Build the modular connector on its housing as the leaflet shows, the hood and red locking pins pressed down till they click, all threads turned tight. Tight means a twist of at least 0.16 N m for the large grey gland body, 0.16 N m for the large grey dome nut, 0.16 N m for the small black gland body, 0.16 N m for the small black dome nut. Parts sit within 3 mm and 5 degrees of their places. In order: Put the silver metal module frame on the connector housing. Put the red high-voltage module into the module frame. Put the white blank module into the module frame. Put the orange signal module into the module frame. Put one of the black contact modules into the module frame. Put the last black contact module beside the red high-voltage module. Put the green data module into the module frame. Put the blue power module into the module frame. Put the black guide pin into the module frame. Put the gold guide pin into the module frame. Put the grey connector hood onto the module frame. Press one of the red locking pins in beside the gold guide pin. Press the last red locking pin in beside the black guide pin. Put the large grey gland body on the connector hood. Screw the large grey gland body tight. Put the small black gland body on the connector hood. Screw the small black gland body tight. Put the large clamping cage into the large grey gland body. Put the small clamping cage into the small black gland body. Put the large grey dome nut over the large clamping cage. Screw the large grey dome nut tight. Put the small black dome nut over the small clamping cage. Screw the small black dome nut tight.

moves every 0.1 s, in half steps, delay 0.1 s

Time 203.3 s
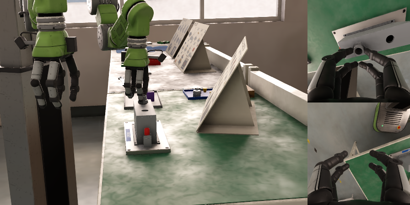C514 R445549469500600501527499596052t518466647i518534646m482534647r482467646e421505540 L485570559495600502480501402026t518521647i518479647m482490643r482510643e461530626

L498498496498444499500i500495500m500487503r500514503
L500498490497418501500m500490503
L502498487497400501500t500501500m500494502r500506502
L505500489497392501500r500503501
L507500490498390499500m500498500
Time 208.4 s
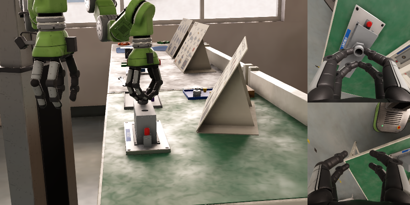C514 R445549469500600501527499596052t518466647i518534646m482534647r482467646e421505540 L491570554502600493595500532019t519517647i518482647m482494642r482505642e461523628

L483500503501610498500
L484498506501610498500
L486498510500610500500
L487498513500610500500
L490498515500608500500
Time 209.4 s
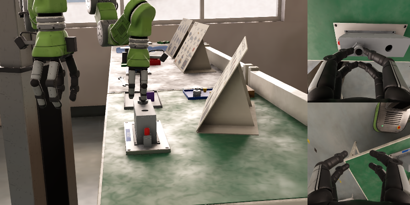C514 R445549469500600501527499596052t518466647i518534646m482534647r482467646e421505540 L485570558493600501494501400019t518517647i518482647m482494642r482505642e461527627

L499500504498514499500
hold
Le502514494
hold
hold
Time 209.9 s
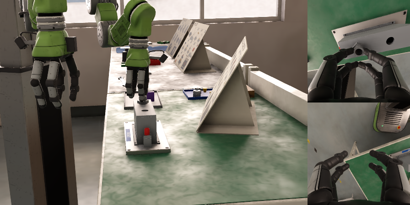C514 R445549469500600501527499596052t518466647i518534646m482534647r482467646e421505540 L485570559493600502482500402019t518517647i518482647m482494642r482505642e461528627

L499500502500502500500t500487495i500520491m500509496r500491496
L499500502500504500500t500495499i500507498m500503499r500497499
Lt500501500i500499500m500499500r500501500
L501498503497498501500t500501500i500499500m500499500r500501500
L499498504499496502500t500502500i500498500m500498500r500502500
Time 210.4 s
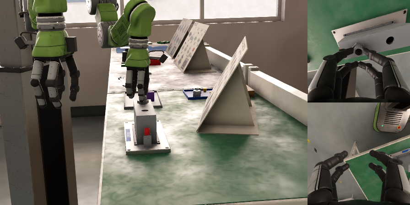C514 R445549469500600501527499596052t518466647i518534646m482534647r482467646e421505540 L485570559493600502481501402022t518518647i518480647m482492643r482506642e462528627

L498500503500494500500t500502500i500498500m500498500r500502500
L498500499500472500500t500506500i500495500m500492501r500508501
L499498494500444500500t500507499i500494499m500487502r500514502
L501498491500418500500t500505499m500487502r500514503
L502498489498400499500t500502500i500498500m500490502r500510503
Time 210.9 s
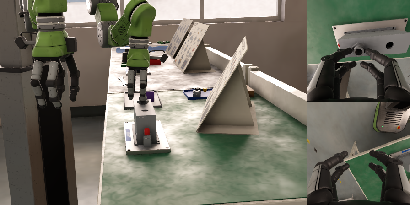C514 R445549469500600501527499596052t518466647i518534646m482534647r482467646e421505540 L485570557493600500511501401034t518525646i518475647m482482644r482517644e462527627

L505498489498392499500r500506502
L507500490500392500500m500497501
L510498492500390500500m500498501r500502500
L512498496500392500500
L514498497498390499500r500501500
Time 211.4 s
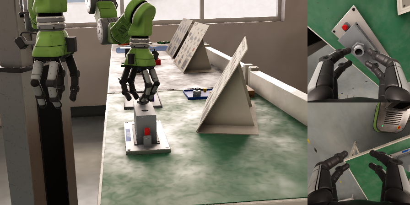C514 R445549469500600501527499596052t518466647i518534646m482534647r482467646e421505540 L488570554497600494590501457037t518526647i518474647m482475646r482525646e461523628

L514500500498390499500
L514500505500390500500
L514498507500392500500
L512498511500392500500
L511498512500390500500
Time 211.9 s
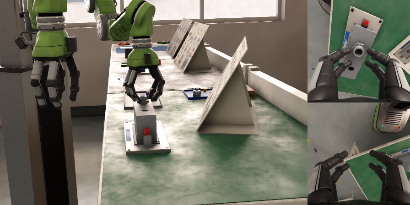C514 R445549469500600501527499596052t518466647i518534646m482534647r482467646e421505540 L492570554503600494584500555037t518526647i518474647m482474647r482526646e461520628

L507500514500390500500
L506498516498390499500
L502498518500392500500
L499498519500392500500
L495500518500392500500
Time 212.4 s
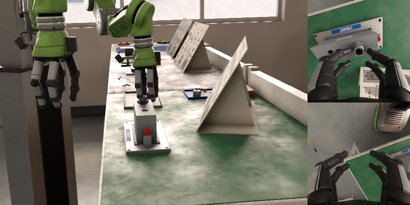C514 R445549469500600501527499596052t518466647i518534646m482534647r482467646e421505540 L494570558507600500496500600037t518526647i518474647m482474647r482526646e461515629

L493500517500390500500
L490498515500390500500
L489498512500394500500
L489500509500408500500
L490498508500428500500
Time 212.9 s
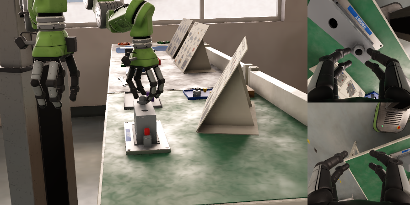C514 R445549469500600501527499596052t518466647i518534646m482534647r482467646e421505540 L492570562503600506414500550037t518526647i518474647m482474647r482526646e460509629

L494498505500460500500
hold
hold
Lt500497500i500504500m500503500r500498501
Lt500491500i500509500m500509500r500492501
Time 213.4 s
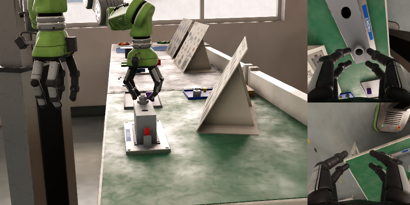C514 R445549469500600501527499596052t518466647i518534646m482534647r482467646e421505540 L491570562502600507404500527036t518526647i518474647m482474647r482526646e460507629

Lt500488500i500513500m500512500r500488500
Lt500498499i500504499m500504499r500496499
Lt500493497i500511496m500510496r500489496
Lt500486494i500520491m500517492r500483492
L499498502500504500500t500483493i500525489m500521491r500479490
